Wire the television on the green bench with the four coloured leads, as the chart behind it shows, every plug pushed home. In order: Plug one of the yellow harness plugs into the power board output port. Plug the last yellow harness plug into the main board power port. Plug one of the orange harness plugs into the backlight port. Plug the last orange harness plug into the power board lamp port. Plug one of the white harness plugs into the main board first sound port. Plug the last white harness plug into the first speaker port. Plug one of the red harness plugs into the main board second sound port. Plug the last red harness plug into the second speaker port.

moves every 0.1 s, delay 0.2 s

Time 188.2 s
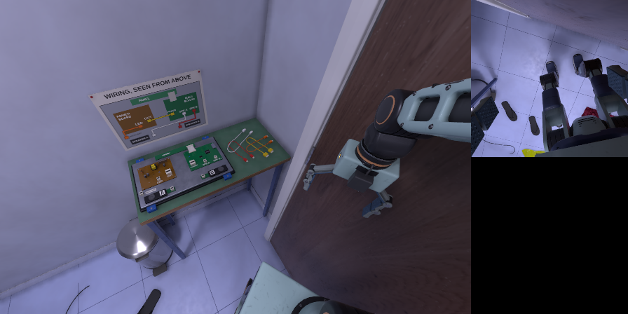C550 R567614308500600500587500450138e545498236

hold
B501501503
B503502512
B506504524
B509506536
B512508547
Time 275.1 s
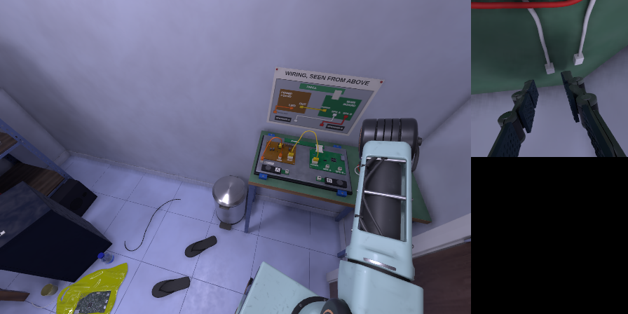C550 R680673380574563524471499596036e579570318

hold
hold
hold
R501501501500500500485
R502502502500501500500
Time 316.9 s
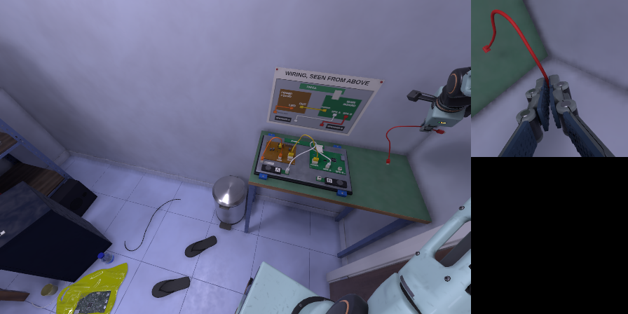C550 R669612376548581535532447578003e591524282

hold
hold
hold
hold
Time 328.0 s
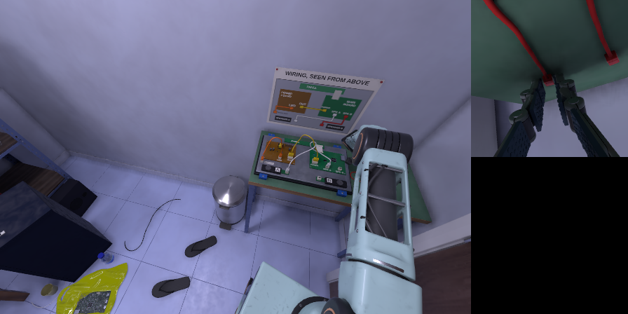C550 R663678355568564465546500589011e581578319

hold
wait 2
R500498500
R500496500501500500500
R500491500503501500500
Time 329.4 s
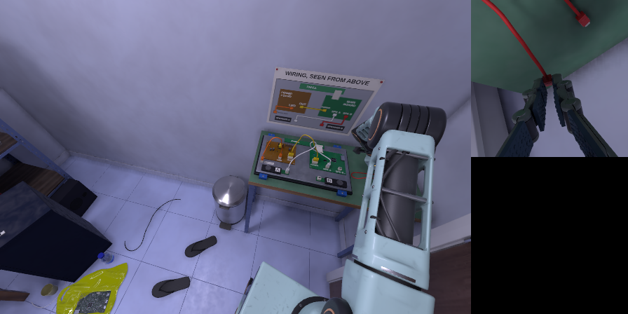C550 R662663355567570475555476580011e579557315

R494463500524513502500
R494463500524514502500
R494465499523514503500
R494466499523514504500
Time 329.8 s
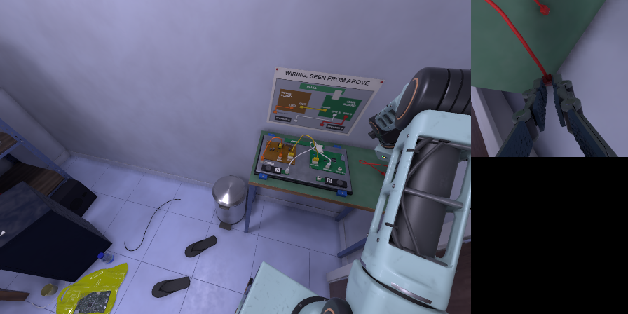C550 R659646355563577491568452556011e575537305

R493470496523513505500
R492474494523514506500
R492478492522514506500
R492482491522514507500
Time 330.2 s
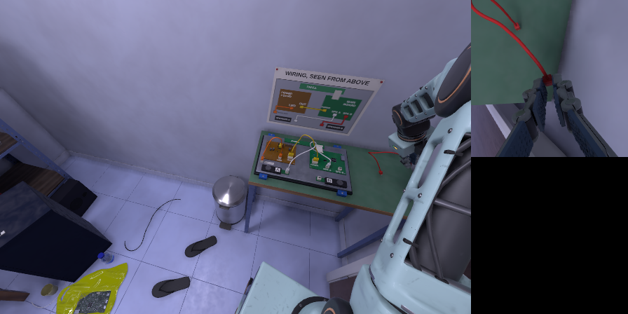C550 R656631354558581507579442521011e571522293

R491485488522514508500
R491489485522513509500
R491493484522513510500
R490496484521513511500
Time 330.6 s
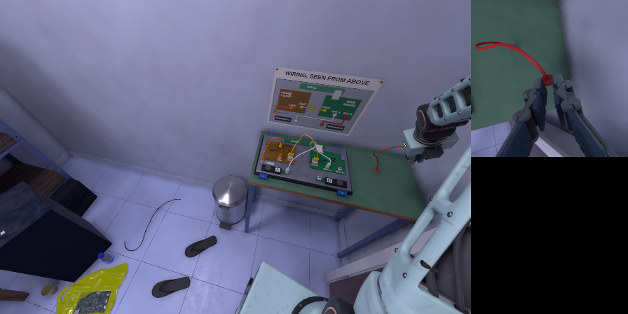C550 R653623350553582523585450484011e569513281

R490498485520513511500
R491504486517511510500
R493512488515509509500
R494521491513507508500
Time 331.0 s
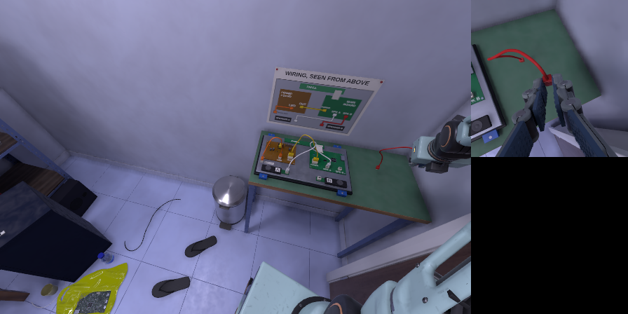C550 R649621343546579540585474454011e570507268

R494528493510506507500
R493534499507503506500
R491536505504500504500
R488538512502497502500
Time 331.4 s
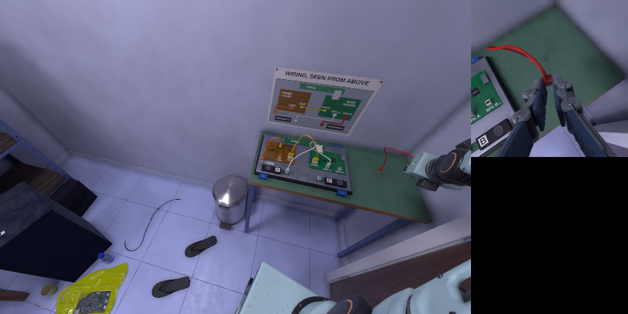C550 R646630339542576550580494440011e578508263

R483537520500494501500
R480531527499492500500
R476526532499491500500
R472521535500489500500
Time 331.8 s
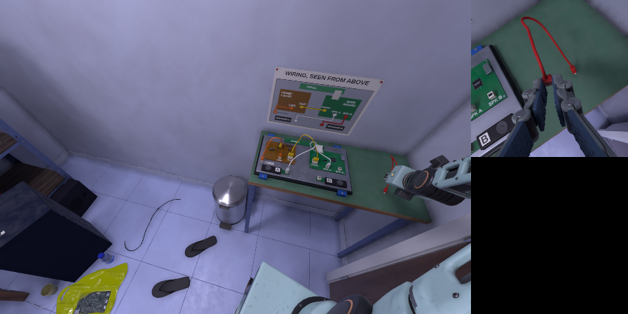C550 R641646344537575554583500444011e587516271

R470517538500488501500
R473514535501488501500
R476514530501489500500
R481513524501490500500
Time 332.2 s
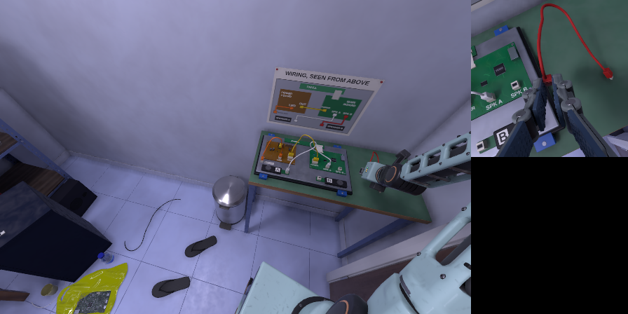C550 R629656359528576559590500457011e590524282

R486511518501492500500
R491510513501494500500
R495509507501496500500
R498506503501497500500
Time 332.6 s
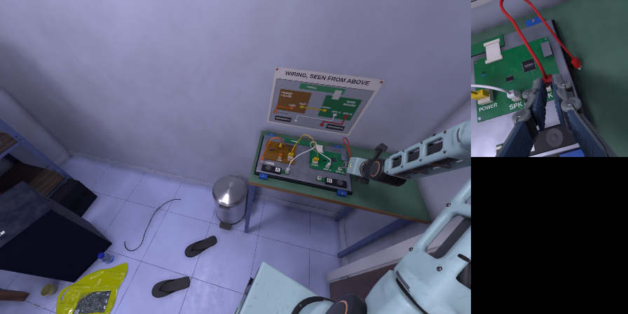C550 R620662370519576563596500471011e593530287

R500503500
R499502499
R499501500
hold
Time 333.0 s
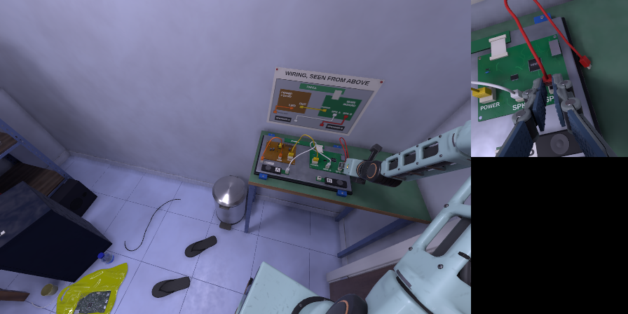C550 R619665372516575564597500475011e596533288

hold
hold
R500501500
R500502499499500499500
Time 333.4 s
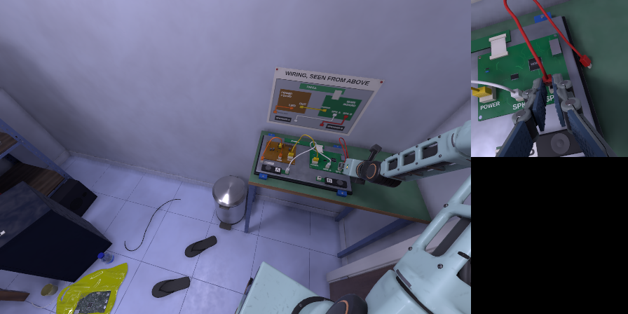C550 R619665372516575564597500475011e596534288

R501503499
R501503499
R501504499499500500500
R500505499
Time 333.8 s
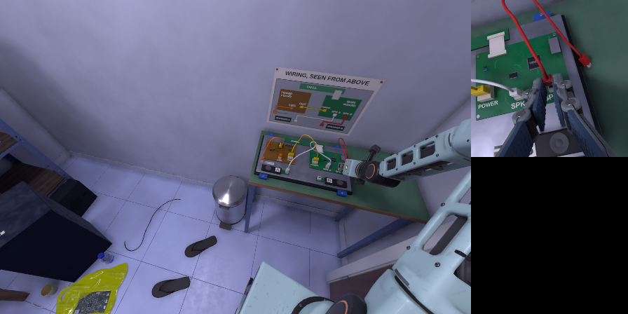C550 R619666372517575564597499475011e595534289

R500505500
R500505500
R500505499
R499507498
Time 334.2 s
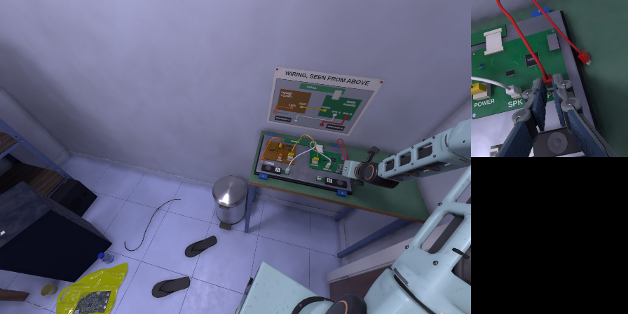C550 R619668372517576563597499476011e595535290

R499508498
R499510498
R498512497
R498513497
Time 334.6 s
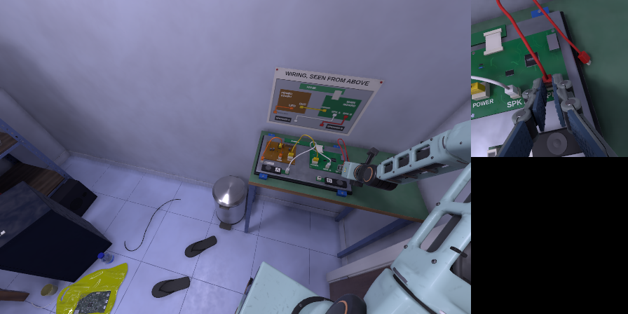C550 R619669372517574565597499476011e596536291

R498513497
R500500500499500500500
R500500499498500501500
hold
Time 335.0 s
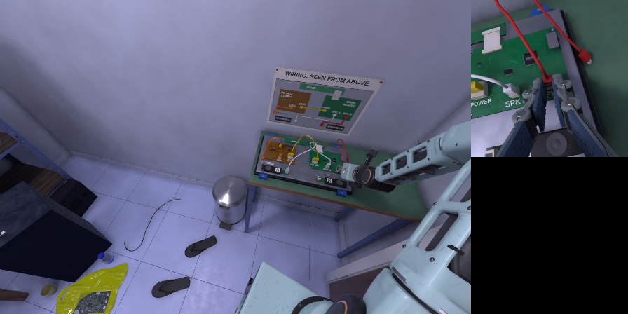C550 R619670372518574565597499475011e596538292

hold
hold
hold
R499501499499500500500
R499501500
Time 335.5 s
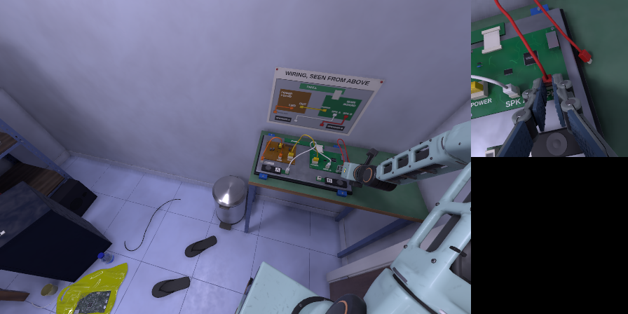C550 R619670371517575564597499476011e596537291

hold
R499502500499500501500
hold
hold
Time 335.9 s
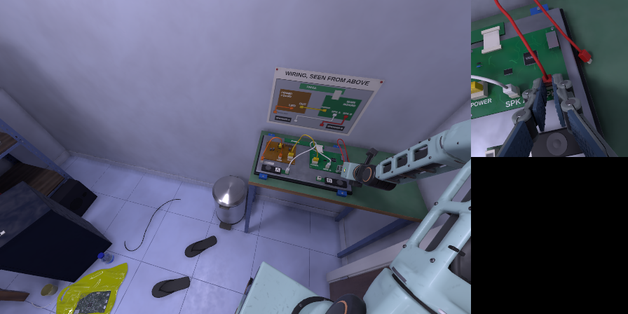C550 R619670372517575564597499475011e596537291

R500500500500500500500
hold
hold
hold
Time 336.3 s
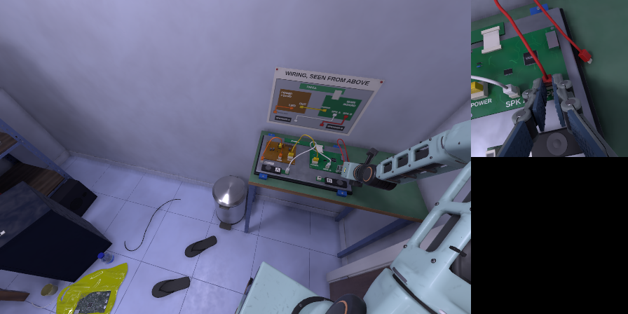C550 R619670372517575564597499475011e596537291

R500500500500500500521
hold
hold
hold
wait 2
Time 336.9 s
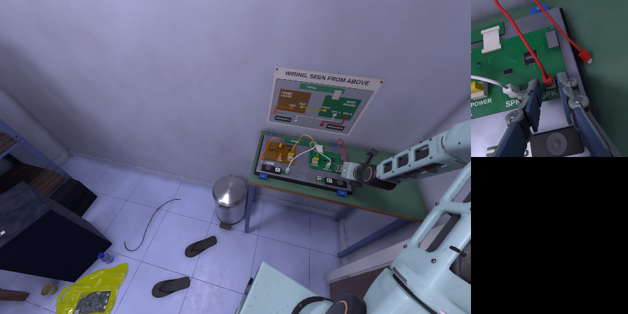C550 R619670371517575564597499475030e596537291

hold
R499499498
R498497495
R497494490499499500500
R497490486497498499500
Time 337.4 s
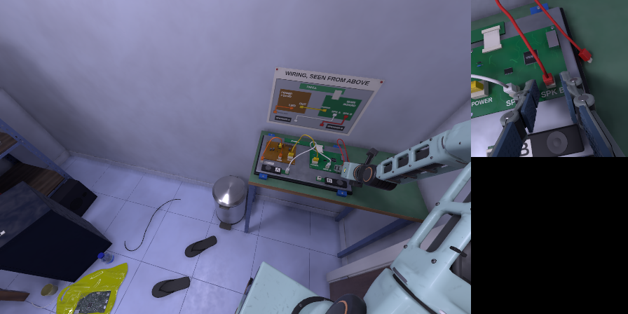C550 R619669371517575564597499475032e596536290

R497488485494496498500
R498489487491493498500
R501492491486489498500
R504495495482485497500
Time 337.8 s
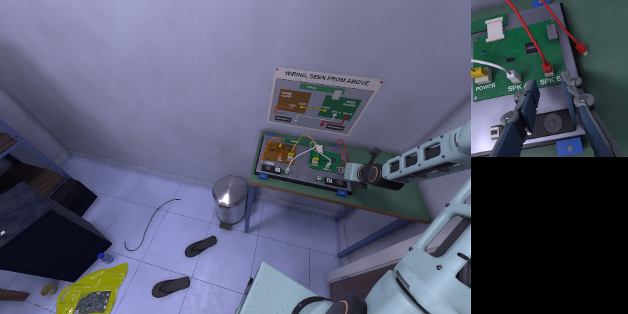C550 R617665365515579559598496480032e594531287

R505498498480482497500
R506499500479481498500
R507499501479480499500e522522499
R506499501480480501500e517526509
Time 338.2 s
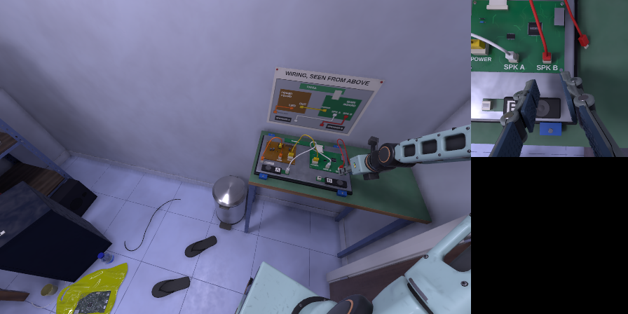C550 R619663363508592539599490505032e599530280

R505501502481480503500
R505503504481479504500
R506505506482479505500
R506506507483479506500
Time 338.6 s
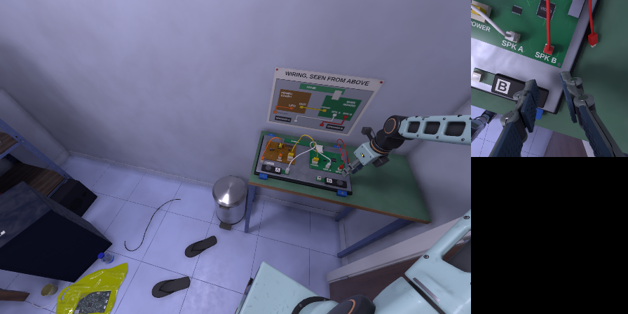C550 R621663364497599510593499537032e607542283

R505506506485482507500
R504505505487485506500
R503504504491489504500
R502503503495493502500
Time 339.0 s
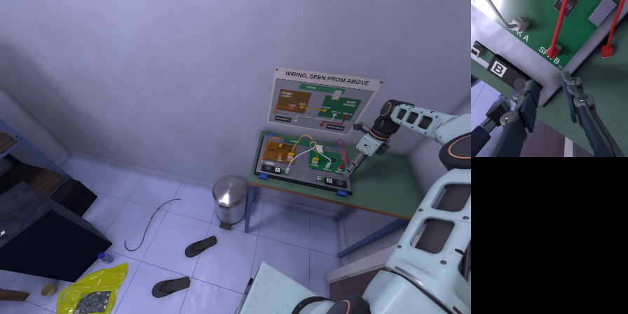C550 R623665366487598484577520561032e607562297

R502501501497497501500
R501501500
hold
hold
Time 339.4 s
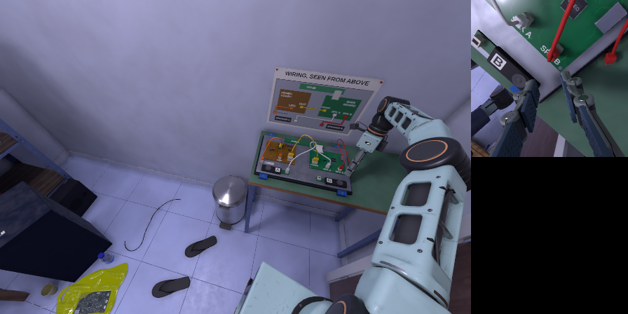C550 R624666367485596475570528566032e602576306

hold
B507497500
B520492500
B535487501
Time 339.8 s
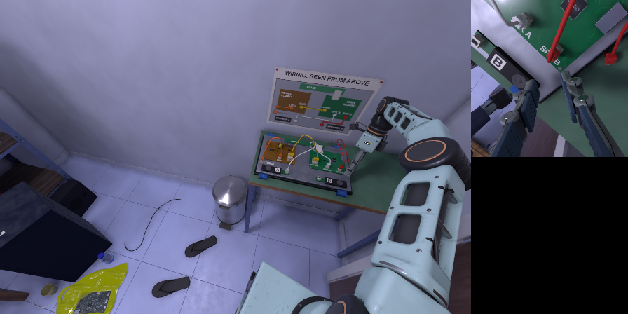C550 R624666367486596475570528566032e601576306

B543485501
B542485501
B533488501
B517493500
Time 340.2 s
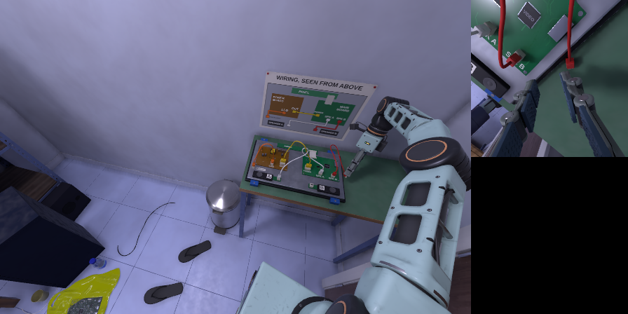C550 R624666367486596475570528566032e599576304

hold
hold
hold
hold
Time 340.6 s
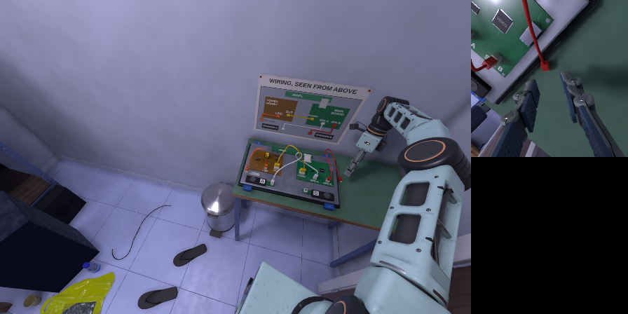C550 R624666367485596475570528566032e602576306

hold
hold
R499502500500500499489
R499504499
R498508498499500498500
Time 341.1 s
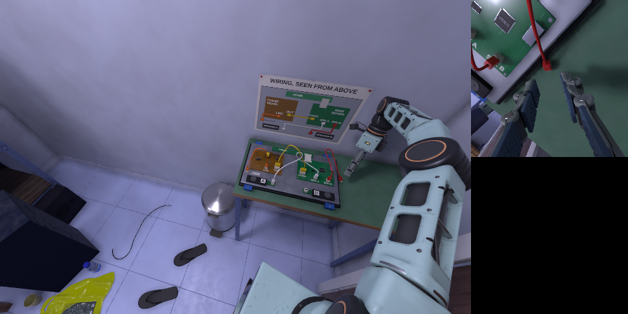C550 R624666367486596475570528566032e602576306

R497511498498500497500
R495514499498500496500
R495515498498500496500
R496513498499500497500
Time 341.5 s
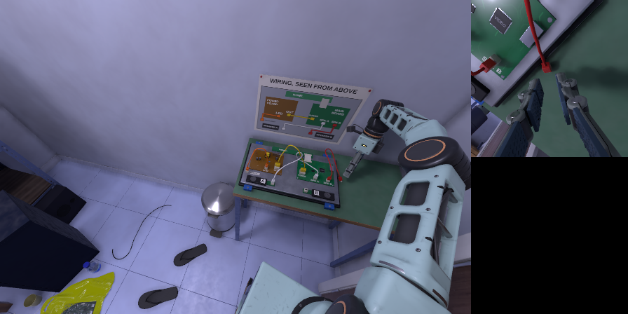C550 R623669367489596474571526565021e601576306

R497511499500500498500
R498508499
R499505499
hold
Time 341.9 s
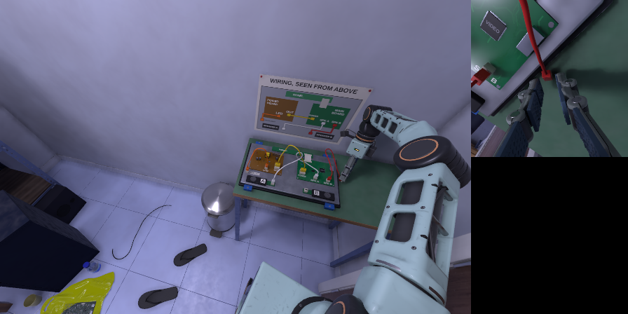C550 R621675366493596472572524565021e600576307

R500500500
hold
hold
hold
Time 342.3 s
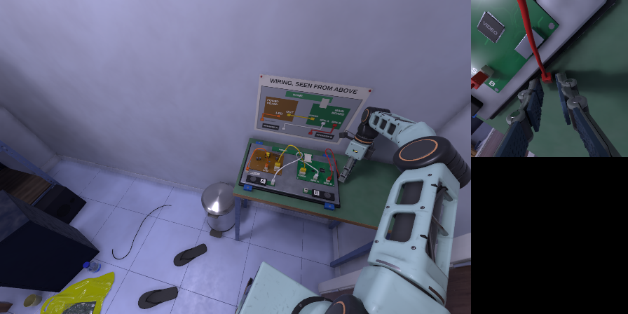C550 R621676366493596472572524565021e600576307

hold
R500500500500500500479
hold
hold
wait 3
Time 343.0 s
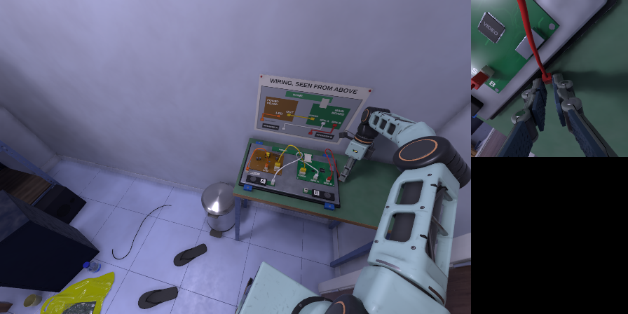C550 R621676366493596472572524565011e600577307

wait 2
R500498500
R499494499501501499500
R497489497503503498500
R493484495506506497500
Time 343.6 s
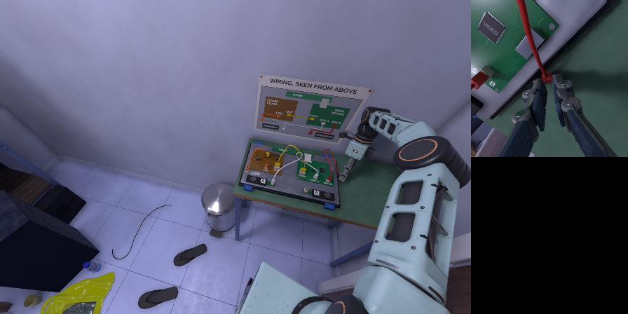C550 R621676366493596472572524565011e600576307

R486480491509509497500
R480476487512512496500
R473474483515516496500
R467474480517518497500
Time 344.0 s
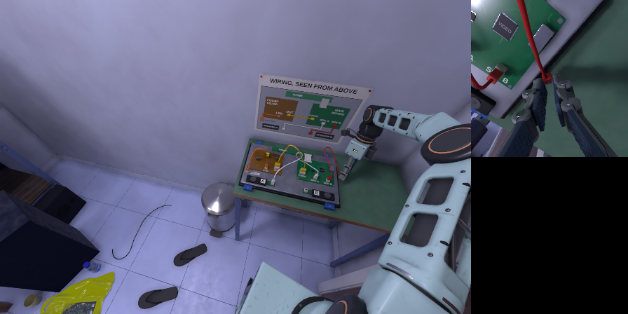C550 R618670364496598481579515560011e603560300

R464477478518518498500
R464481478517518499500
R464489481517518501500
R464496483518517502500
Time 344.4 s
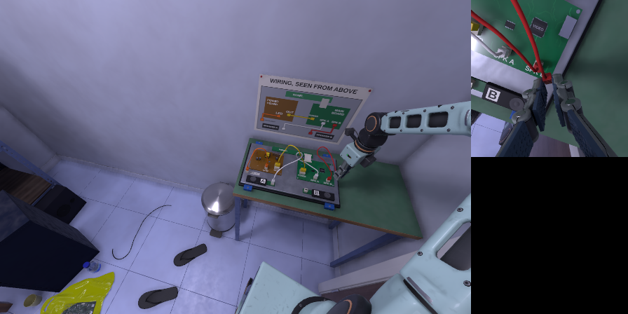C550 R605658356501600508592496539011e597531283

R467502487516515503500
R471506491513513503500
R474509493512511503500
R474511493514512503500
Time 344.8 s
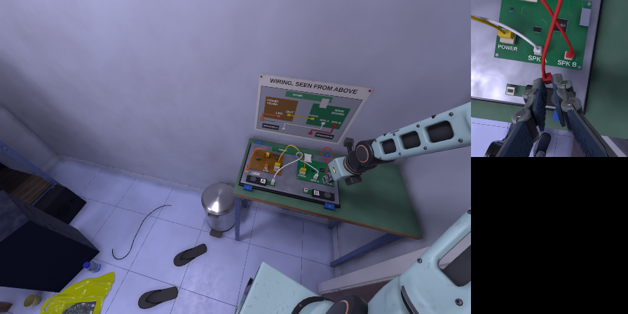C550 R591656349505594533599490512011e580516278

R473513493516513504500
R479513494514511503500
R486512495511509503500
R492509497507505502500
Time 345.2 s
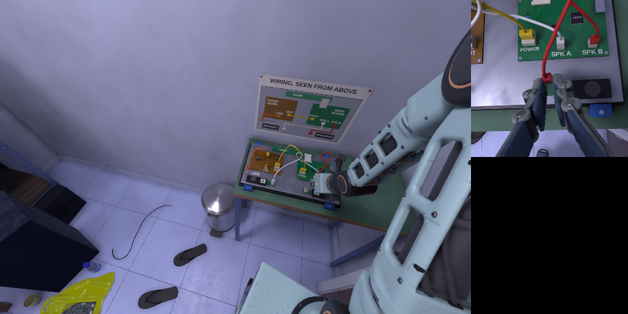C550 R579661345508586551600496492011e561516289

R496506499503502501500
R499503500501501501500
hold
hold
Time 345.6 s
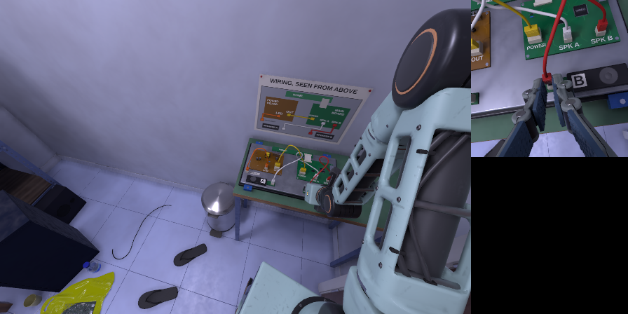C550 R574665344511579560599500483011e558521296

hold
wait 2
R500502500500500499500
R500504500
R500506500
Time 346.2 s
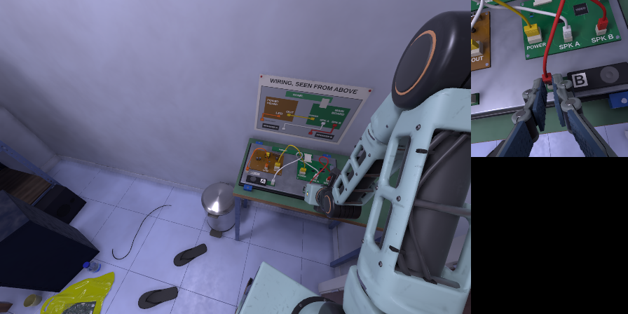C550 R574665344510579560598500482011e559522297

R501506500
R500506500
R500505499
R499506498
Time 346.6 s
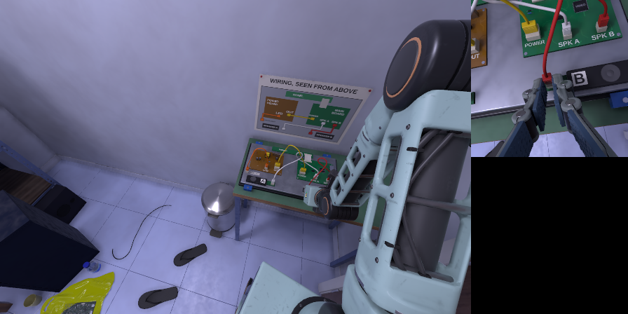C550 R574668344511579560598500482011e558524299

R500507498
R499508498
R499510497
R500500500499500500500
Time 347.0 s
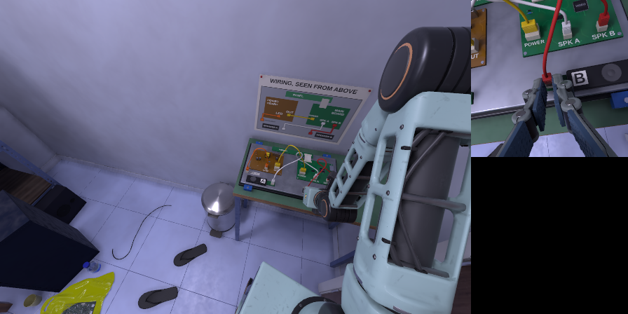C550 R574669344511578562598500482011e559526301

hold
hold
R500500500500500500500
hold
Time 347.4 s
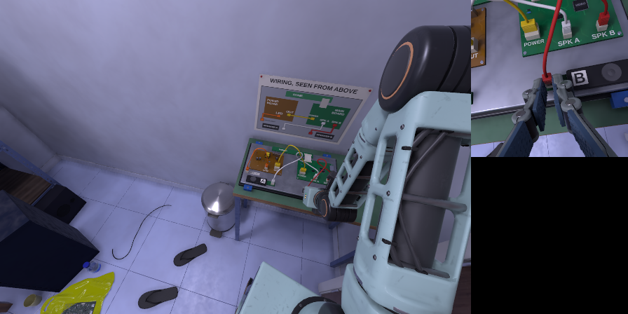C550 R574669344512578561598499482011e559526301

hold
R499505498499500500500
R499510497
R499511497
hold
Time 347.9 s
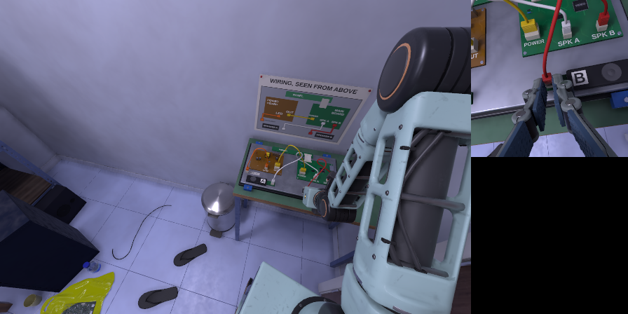C550 R574669344512578562598499482011e559526302

R499510497
R499509497496499501500
hold
hold
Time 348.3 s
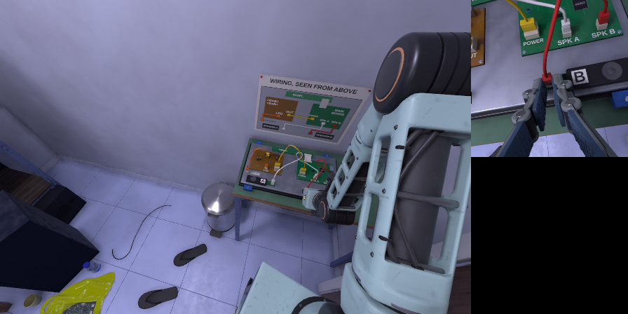C550 R574670344512577562598499482011e559528303

R500500501500500500500
hold
hold
hold
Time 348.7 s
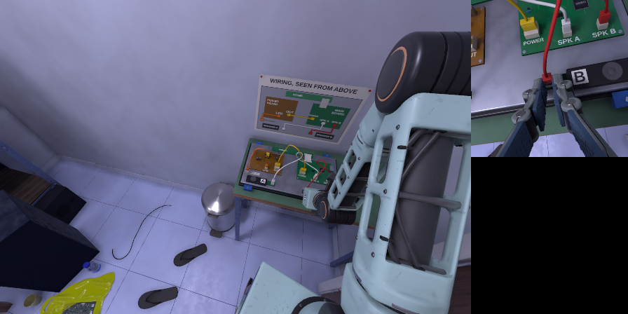C550 R574670344512578562598499482011e559527302

R500501500500500500540
R500503499499500500540
R499505497498500500540
R499504498499500500540
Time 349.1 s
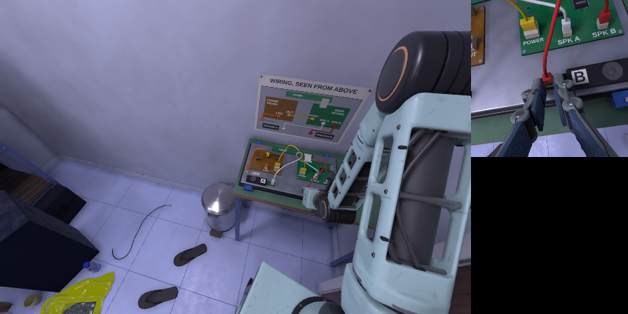C550 R574670344511578561598499482018e559527302

R501504497499500501540
R502503497499501501540
R502501498499501500540
R500500500499500500540
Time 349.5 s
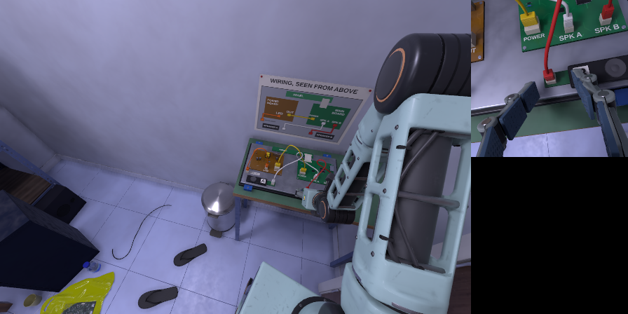C550 R574671343511579561599500483070e559528303

R500500501500500500540
R500500500500500500530
hold
hold
